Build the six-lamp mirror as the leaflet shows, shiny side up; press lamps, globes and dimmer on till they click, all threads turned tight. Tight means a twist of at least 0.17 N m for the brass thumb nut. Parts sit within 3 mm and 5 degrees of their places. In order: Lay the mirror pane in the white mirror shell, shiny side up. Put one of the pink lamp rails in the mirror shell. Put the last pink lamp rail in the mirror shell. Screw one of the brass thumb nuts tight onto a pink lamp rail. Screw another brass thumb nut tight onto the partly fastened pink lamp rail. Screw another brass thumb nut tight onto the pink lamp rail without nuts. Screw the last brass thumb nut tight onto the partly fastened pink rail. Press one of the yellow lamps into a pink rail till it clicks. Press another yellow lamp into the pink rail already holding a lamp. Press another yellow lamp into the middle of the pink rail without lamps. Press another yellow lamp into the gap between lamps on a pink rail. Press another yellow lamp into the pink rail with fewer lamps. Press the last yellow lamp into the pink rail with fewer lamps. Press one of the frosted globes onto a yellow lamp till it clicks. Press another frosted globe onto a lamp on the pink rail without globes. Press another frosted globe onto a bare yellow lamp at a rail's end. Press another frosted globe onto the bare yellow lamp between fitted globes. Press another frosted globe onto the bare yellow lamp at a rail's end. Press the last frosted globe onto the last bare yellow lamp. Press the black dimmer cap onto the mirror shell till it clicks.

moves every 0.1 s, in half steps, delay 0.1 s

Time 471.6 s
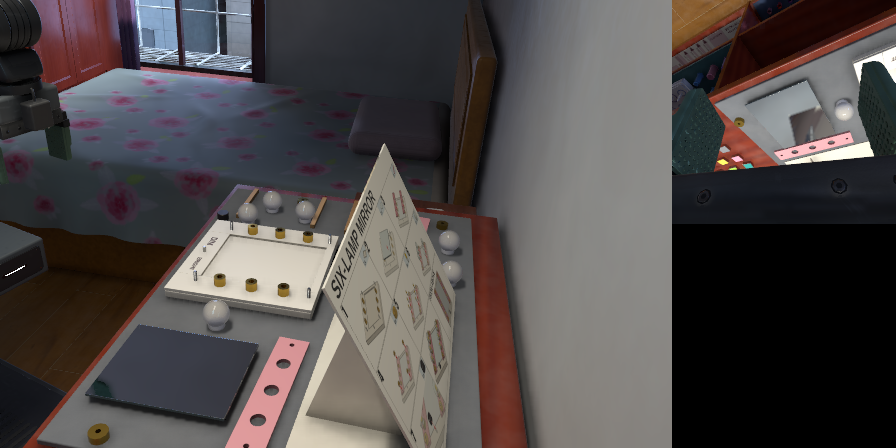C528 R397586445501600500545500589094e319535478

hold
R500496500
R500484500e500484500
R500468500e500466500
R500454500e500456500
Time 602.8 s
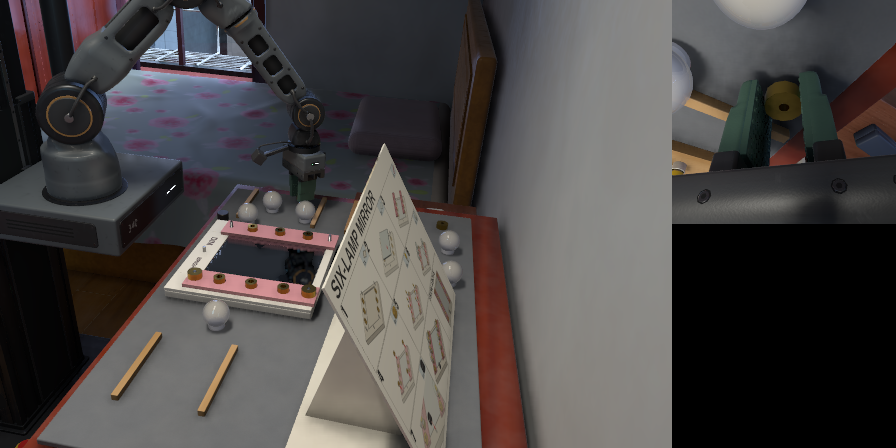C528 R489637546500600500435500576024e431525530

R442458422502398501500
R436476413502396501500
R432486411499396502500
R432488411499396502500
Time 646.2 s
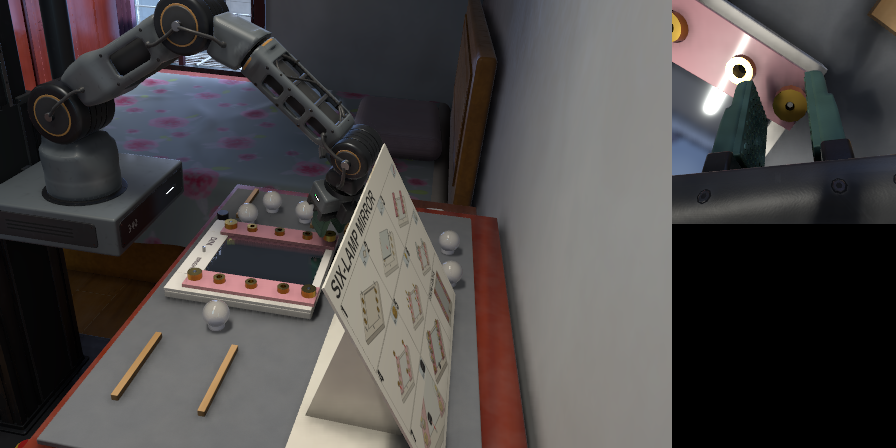C528 R505632497475593527573499569030e447543503

R500498493493390489500
R501498494497390486500
R503498495499392486500
R505498496504392486500
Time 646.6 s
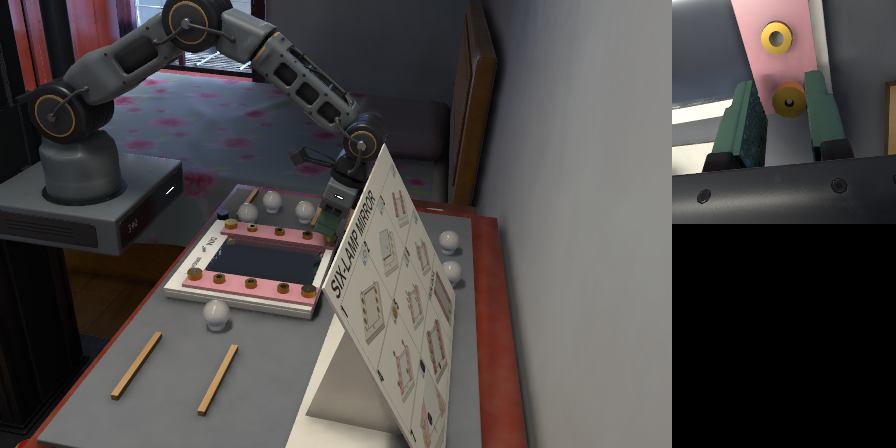C528 R505631496473596500501500600030e446540508

R505498496506392487500
R504498498507392488500
R503498499509392489500
R504498500512390491500
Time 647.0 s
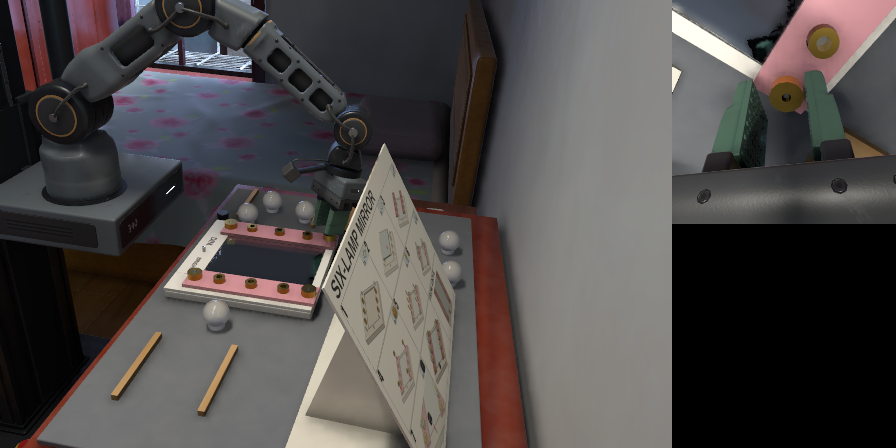C528 R506631495487598488429500570030e442535511

R504498500513390494500
R503498502514392497500
R501498503514394499500
R501498503513404501500
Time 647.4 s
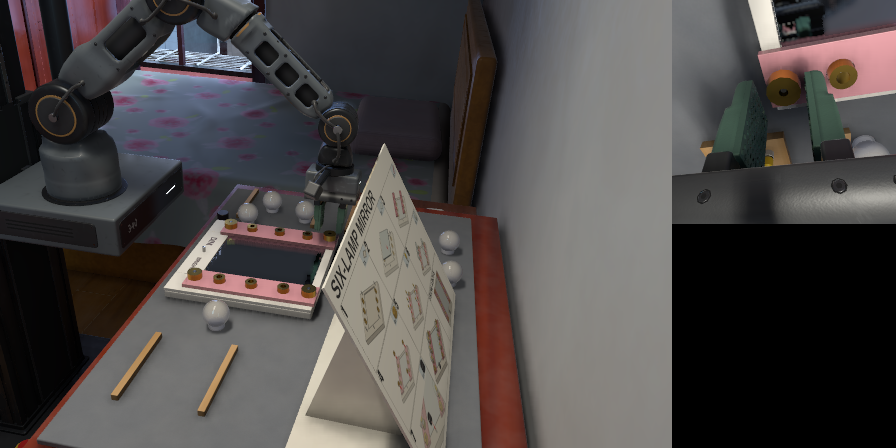C528 R506631496500600492400500498030e439532510

R501500503511420502500
R502500501508440502500
R500500500505460503500
R498500499503480502500
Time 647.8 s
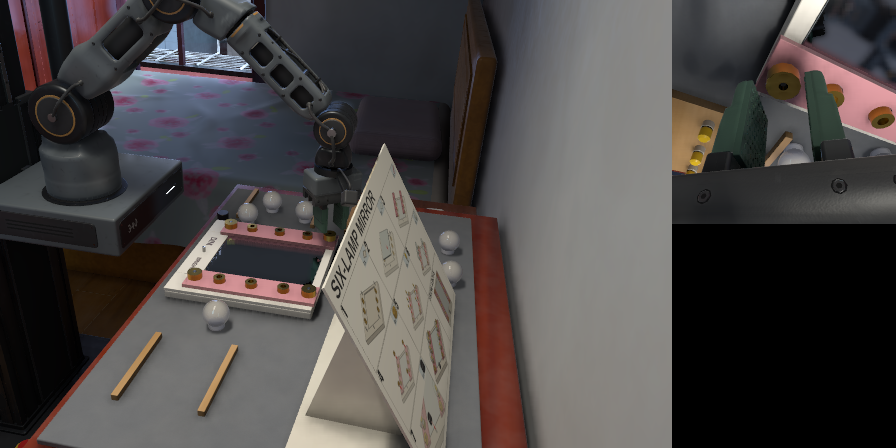C528 R507631496500600499416500445030e439532508

hold
R500498500
R500498500500500500500
hold
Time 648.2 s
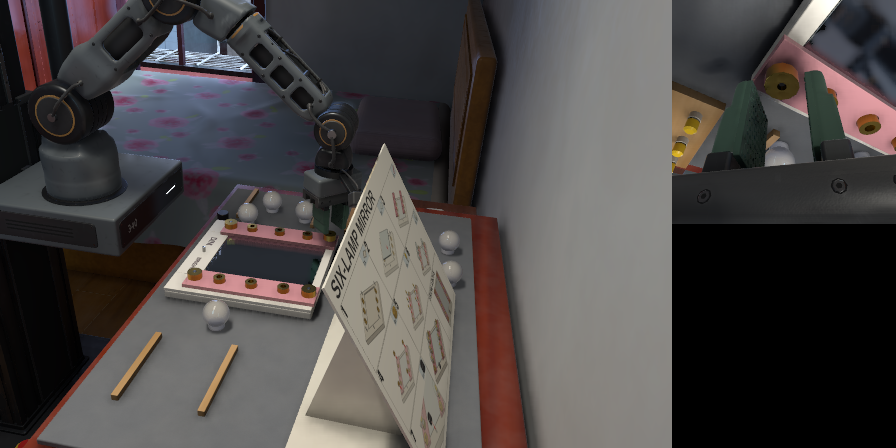C528 R506630496500600500418500443030e439532508

R500502500
R501510503
R501518503
R501522503
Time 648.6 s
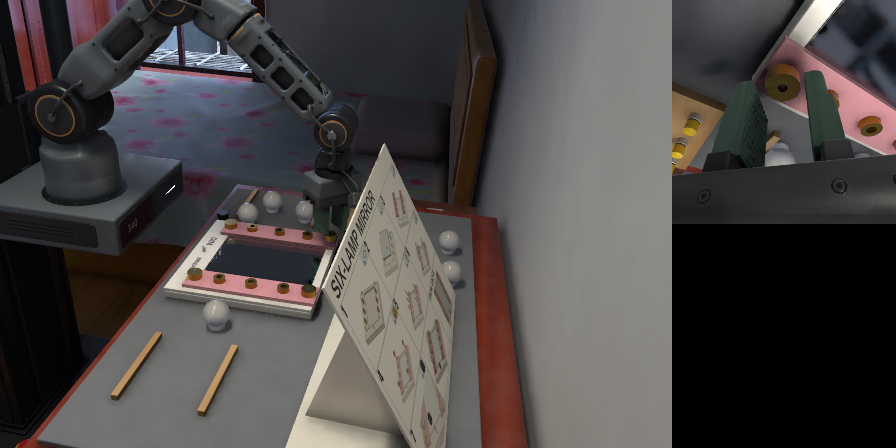C528 R506632496500600500418500443030e440533508

R500520500
R500516500
R500510500500500500485
R500504500
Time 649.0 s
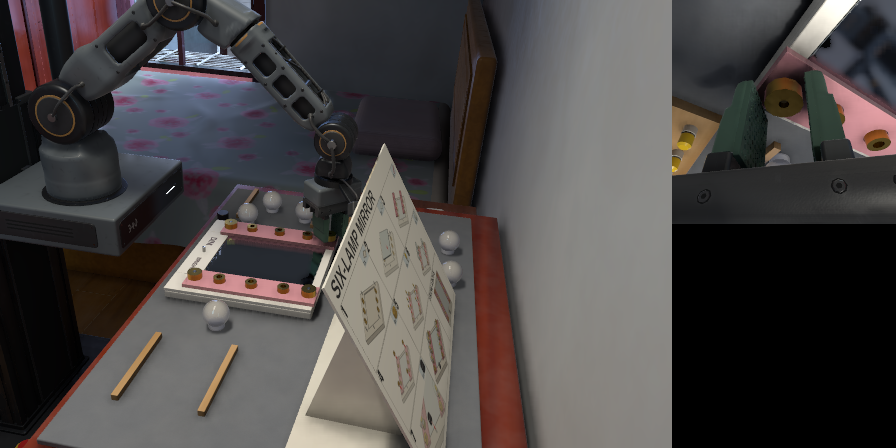C528 R507636497500600500418500443030e441534508

hold
hold
hold
hold
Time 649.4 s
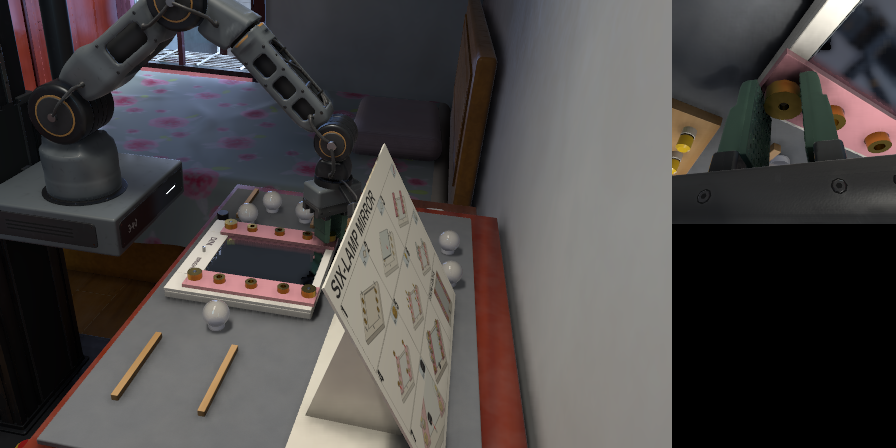C528 R506636497500600500418500443024e441534508

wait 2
R500500500498548499500
R500500500498596499500
R500500500500618500500
R500500500500618500500
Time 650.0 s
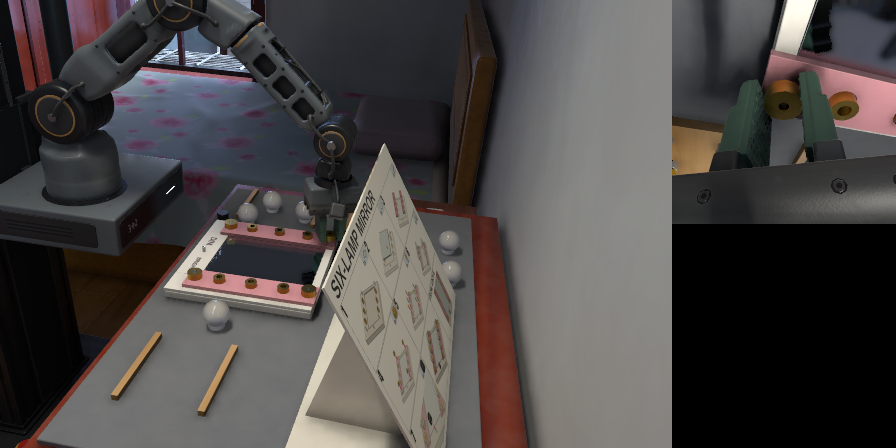C528 R507636497500600500400500494024e441534508

R500500500499620502500
R498500499499620502500
R498500499497620501500
R498500499499618502500
